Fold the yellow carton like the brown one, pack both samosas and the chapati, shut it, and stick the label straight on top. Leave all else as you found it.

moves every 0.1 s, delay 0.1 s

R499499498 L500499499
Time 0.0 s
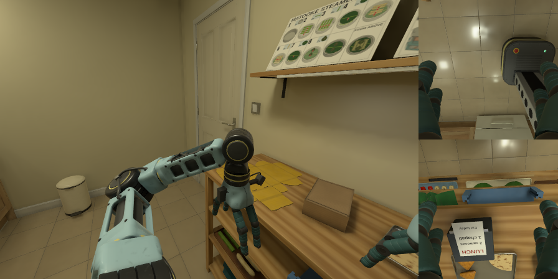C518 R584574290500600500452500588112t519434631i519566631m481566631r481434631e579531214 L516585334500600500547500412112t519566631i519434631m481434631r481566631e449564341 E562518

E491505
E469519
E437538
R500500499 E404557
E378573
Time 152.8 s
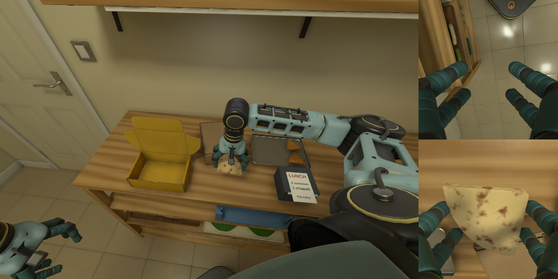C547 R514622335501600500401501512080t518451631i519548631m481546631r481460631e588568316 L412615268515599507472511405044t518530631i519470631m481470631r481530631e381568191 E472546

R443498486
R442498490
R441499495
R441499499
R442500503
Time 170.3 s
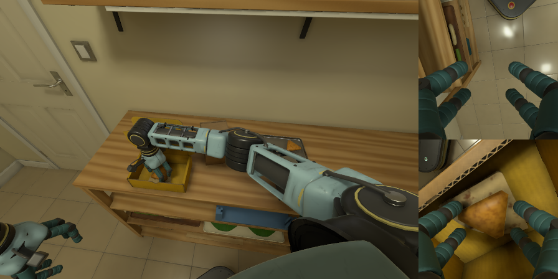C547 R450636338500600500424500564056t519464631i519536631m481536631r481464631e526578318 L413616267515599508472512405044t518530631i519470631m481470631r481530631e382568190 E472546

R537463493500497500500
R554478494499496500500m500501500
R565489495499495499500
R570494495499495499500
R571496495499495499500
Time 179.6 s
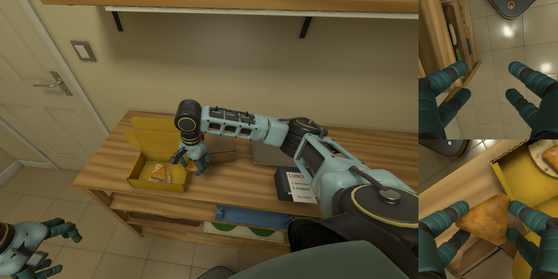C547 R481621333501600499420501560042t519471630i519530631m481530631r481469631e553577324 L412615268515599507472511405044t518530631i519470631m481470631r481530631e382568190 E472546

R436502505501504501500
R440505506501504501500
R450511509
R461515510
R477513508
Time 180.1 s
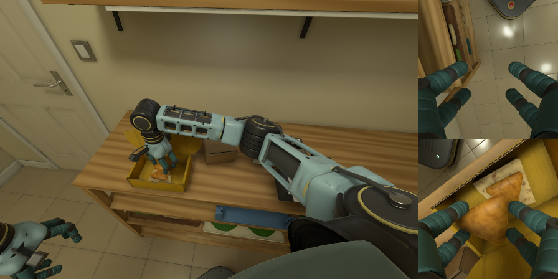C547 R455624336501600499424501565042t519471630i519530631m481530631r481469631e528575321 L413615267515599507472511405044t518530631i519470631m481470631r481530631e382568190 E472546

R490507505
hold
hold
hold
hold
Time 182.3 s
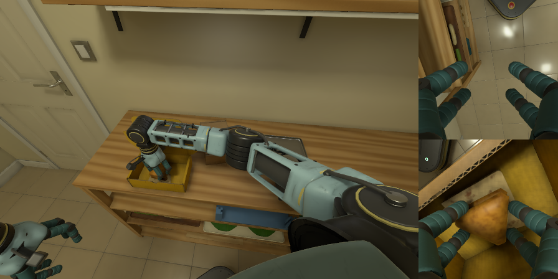C547 R450639338500600500424500565044t519469631i519530631m481530631r481469631e524579317 L413615267515599508472511405044t518530631i519470631m481470631r481530631e382567190 E472546

R502499500t500494500m500506500
R502499500t500497500
hold
hold
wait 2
R502481498
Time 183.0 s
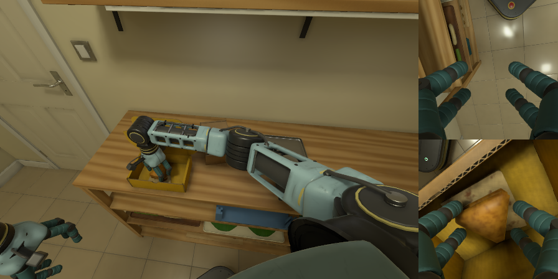C547 R450639339500600500424500565055t519464631i519535631m481536631r481464631e524579317 L413615267515599508472511405044t518530631i519470631m481470631r481530631e382567190 E472546

R504464497t500501500m500499500
R517456494499497501500e521487514
R534462491499494502500i500499500r500501500
R551473489499491503500t500503500i500495500m500495500r500505500
R563482488498490504500t499500500i500500501m500499500r500501500
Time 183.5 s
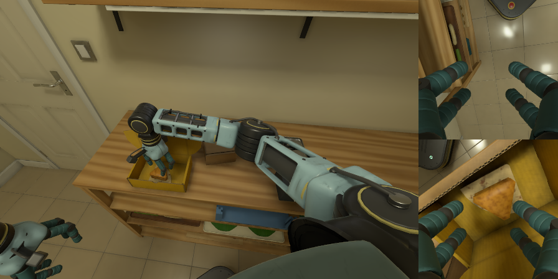C547 R459624336497600500420498560052t519465631i519534631m481534631r481465631e536576323 L413615267515599508472512405044t518530631i519470631m481470631r481530631e382567190 E472546

R568488487498489504500t500504500i500495500m500495500r500505500
R570491486497488504500t500501500i500499500m500499500r500501500
R570491486498487504500t500503499i500495499m500495499r500505499
R571491486498487504500t500501500i500499500m500499500r500501500
R571491486498488504500
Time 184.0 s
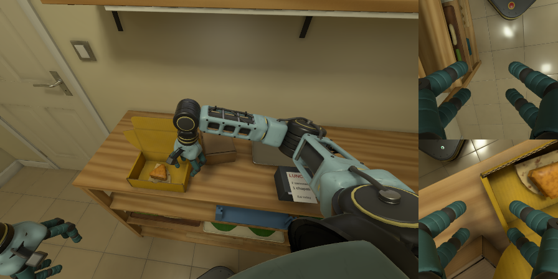C547 R491619330489599497410492544045t519469631i519530631m481530631r481470631e568577322 L412615267515599508472512405044t518530631i519470631m481470631r481530631e382567190 E472546

R571492486497488504500i500500501m500500501r500501500
R570492486497488504500t500503500i500495500m500495500r500505500
R566492487498488504500t500501500i500499500m500499500r500501500
R546494490r500499500
R524496494i500502500m500502500
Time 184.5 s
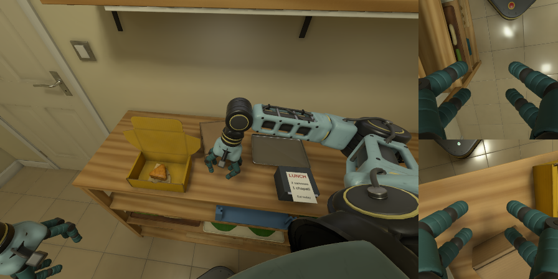C547 R515616326484598493406487531043t519470631i519529631m481529631r481471631e597565310 L412615268515599508472512405044t518530631i519470631m481470631r481530631e381568191 E472546

R508499497499498500500
hold
hold
hold
B501502497
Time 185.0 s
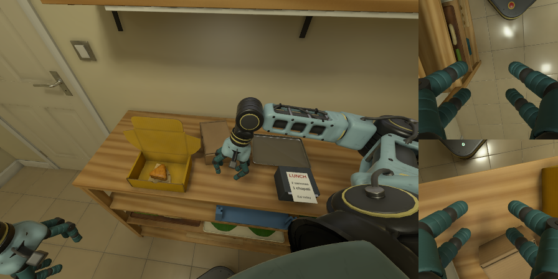C547 R517616325484598492405487529044t519470631i519530631m481530631r481470631e599563308 L412615268515599507472511405044t518530631i519470631m481470631r481530631e382568191 E472546

R501499499 B504509488
B507520474
B511530461
R495499498500500499500 B516538450
B519545441
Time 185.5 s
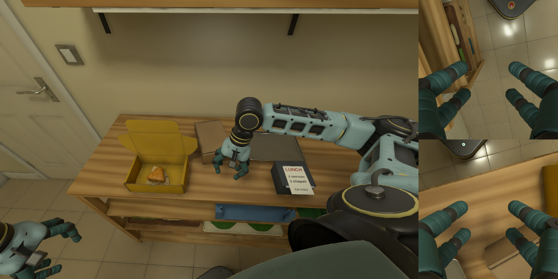C547 R516616326484598492405487529044t519470631i519530631m481530631r481470631e597564309 L412615268515599508472511405044t518530631i519470631m481470631r481530631e380568191 E472546

B521550434
B523553429
B525555426
B525555427
B523553430
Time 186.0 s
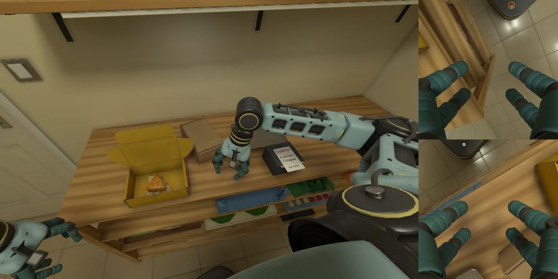C547 R517616326485598492405488529044t519470631i519530631m481530631r481470631e598564309 L412615268515599508472511405044t518530631i519470631m481470631r481530631e381568191 E472546

B521549435
B519544442
B515536451
B511527463
B507518476
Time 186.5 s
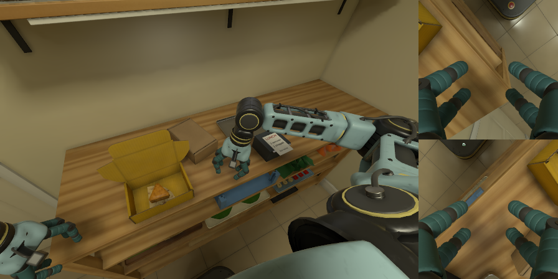C547 R517616326485599492405488529044t519470631i519530631m481530631r481470631e600563308 L413616268515599507472511405044t518530631i519470631m481470631r481530631e383568191 E472546

B503509489
hold
hold
hold
hold
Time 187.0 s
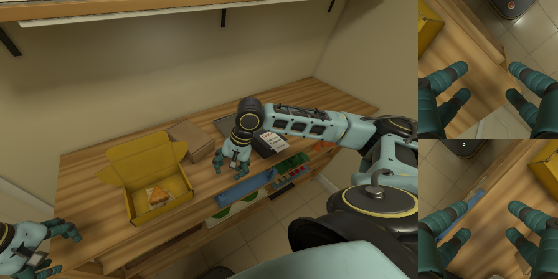C547 R517616325485598492405488529044t519470631i519530631m481530631r481470631e598563308 L412615268515599508472511405044t518530631i519470631m481470631r481530631e381568191 E472546

hold
hold
hold
hold
E501500
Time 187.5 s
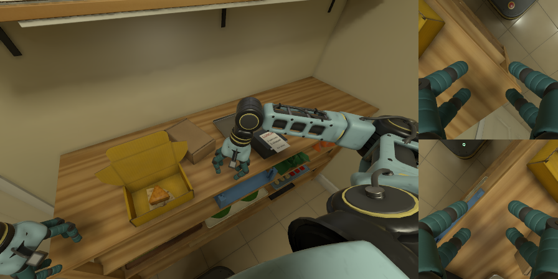C547 R517616326485598492405488529044t519470631i519530631m481530631r481470631e599563308 L412615268515599508472511405044t518530631i519470631m481470631r481530631e381568191 E472546

E514504
E541511
E572520
E591526
E591526
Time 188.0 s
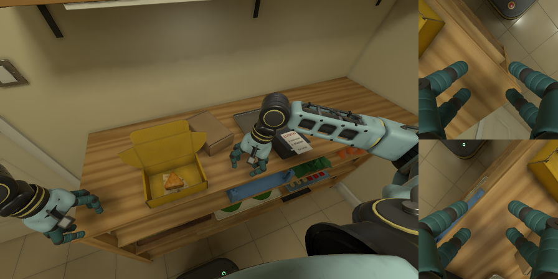C551 R540615320483598496415488552044t519470631i519530631m481530631r481470631e615562283 L425614289516599504449511415044t518530631i519470631m481470631r481530631e376566222 E486550

E569520
hold
hold
hold
hold
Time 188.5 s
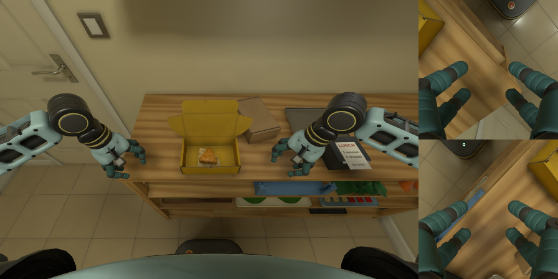C555 R560613309483598500430488570044t519470631i519530631m481530631r481470631e625561255 L441612307517599500430511429044t518530631i519470631m481470631r481530631e378565253 E500554

hold
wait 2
R500497510497506504500t500502500i500496500m500496500r500503500 L500498510497493496500t500497500i500504500m500503500r500497500
R501495521495513507500t500507499i500490498m500490498r500510498 L500495521495487492500t500493498i500510498m500510498r500490498
R501494529493518510500t500503499i500495499m500495499r500505499 L500494529493482490500t500497499i500505499m500505499r500495499
R501493532492519511500t500509498i500487497m500487497r500514497 L501494532493480489500t500491498i500513497m500513497r500487497
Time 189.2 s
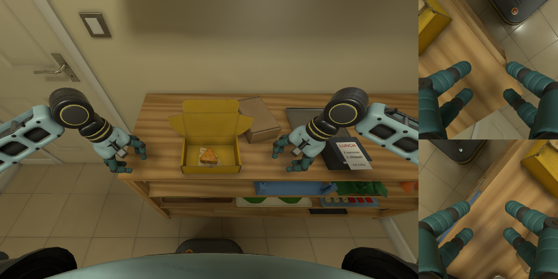C555 R560612316474597497442487581033t519474630i519523630m481523630r481476630e623562258 L441611314525597497443512419033t518525630i519476630m481477630r481524630e379567256 E500554

R501493532492519511500t500501500i500498500m500498500r500502500 L501494531492479489500t500499500i500503500m500502500r500498500
R501492531492520511500t500506500i500492499m500492499r500508499 L501493530493480488500t500494499i500509498m500509498r500491498
R500492530493520511500t500499501i500505502m500505502r500495502 L500493530493480488500t500502502i500495502m500495502r500504502
R500493530493520511500t500498501i500503502m500503502r500497502 L500493531493480489500i500496502m500496502
R500494531493519511500t500499501 L501493531493479489500t500499501i500501501m500501501r500499501
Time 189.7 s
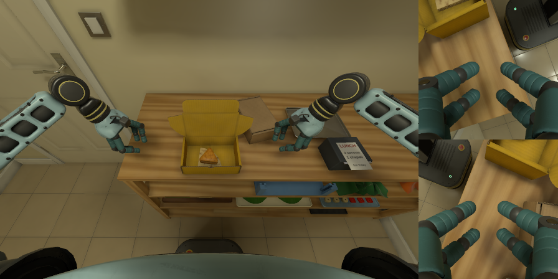C555 R560609328459591495467490594027t519477631i519521630m481521630r481479630e620566264 L442609326541591496469509405027t518523631i519479630m481479630r481520630e383572262 E500554

R500494533492519512500t500503501i500499501m500499501r500501501 L503492532493479489500t500498500i500500501m500500501r500500501
R498494536492517513500t500505499i500493498m500493498r500507498 L509488533493480490500t500495498i500507498m500507498r500493498
R495496539492515515500t500504500i500495500m500495500r500505500 L517482534493481491500t500493498i500510497m500510497r500490497
R489500543494510518500t500504499i500495499m500495499r500505499 L531473531495485495500t500496499i500507498m500506498r500494498
R483503547495505520500t500508497i500488496m500488496r500512496 L543466526497491500500t500501501i500498501m500497501r500503501
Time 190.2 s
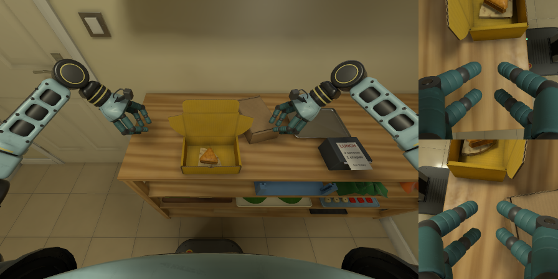C555 R558607345440580495491499600018t519482631i519516631m481516630r481484630e612571274 L447602341554584499498501400012t518516629i519487629m481487628r481513628e390575272 E500554

R479506548497499521500t500504501i500497501m500497501r500503501 L552464520499496505500t500506502i500491503m500491503r500509503
R477508545498496521500t500502501 L557466515500498507500i500491502
R481506530500496515500t500499501i500501501m500501501r500499501 L561476509501499509500
R488503514t500508497i500487495m500487495r500513495 L563486504501500511500
Rt500501500i500501500m500501500r500499500 L564493499501500512500
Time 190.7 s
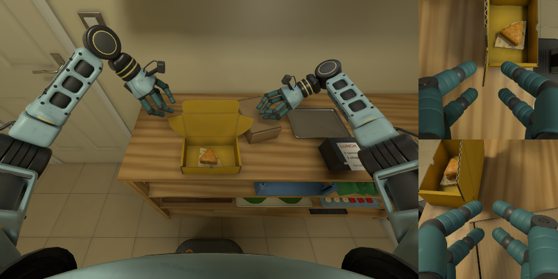C555 R550609360422561490488501599005t519488630i519510630m481510630r481490630e595573288 L471591347545590500502499400027t518522631i519479631m481479631r481521631e407571288 E500554

Rt500499501i500503501 L564496498501500512500t500499500i500501500
Rm500506502r500494502 L561498498501500510500i500501500e549485525
L557499499501500509500m500502500r500498500e548483521
L554499500501500508500t500499500i500501500m500501500r500499500
L549499500501500507500
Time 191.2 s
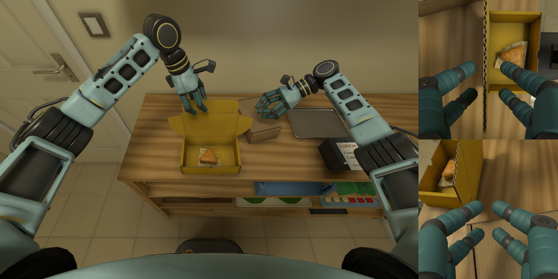C555 R550609361422562491488500599009t519487631i519512631m481513631r481487631e594573289 L499590348528596500501500400025t518521631i519479631m481480631r481520631e427564299 E500554

R499499498 L534499499
L517499498
hold
hold
L498500499
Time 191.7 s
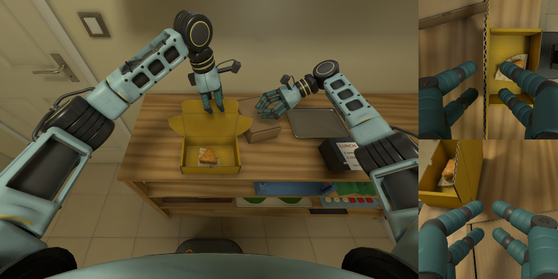C555 R550609361422562491488500599009t519487631i519512631m481513631r481487631e594573289 L506590348526597501501500400024t518520631i519480631m481480631r481520631e435562301 E500554

Lt500495500i500505500m500506500r500495500
hold
Lt500495500m500506500r500495500
Lt500495500i500505500m500506500r500495500
Lt500495500m500506500r500495500
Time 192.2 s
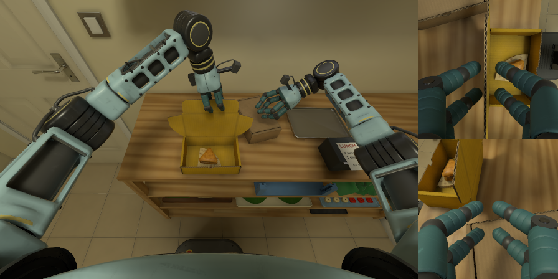C555 R550609361422561491488500599009t519487631i519512631m481513631r481487631e594573289 L506590348526597501501500400013t518514631i519485631m481486631r481515631e435562301 E500554

Lt500495500i500505500m500506500r500495500
Lt500495500i500505500m500506500r500495500
Lt500495500i500505500m500506500r500495500
L499500498t500495500i500505500m500502500r500495500
L499501497t500500499i500505500m500501499r500497499
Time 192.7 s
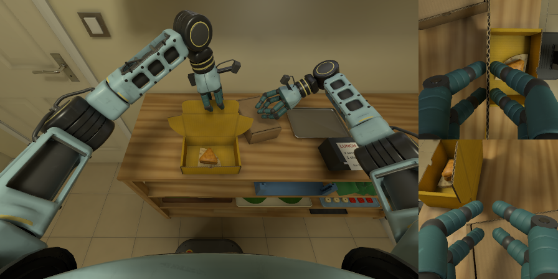C555 R550609361422561491488500599009t519487631i519512631m481513631r481487631e594573289 L506590348526597501501501400000t518508632i519491631m481492632r481508632e435562301 E500554

L499502495t500495497i500505497m500509496r500494497
Lt500488494i500516492m500520490r500484492
Lt500482491i500524485m500528484r500475485
Lt500481490i500526484m500529482r500473484
hold
Lr500474484
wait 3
R497499498
hold
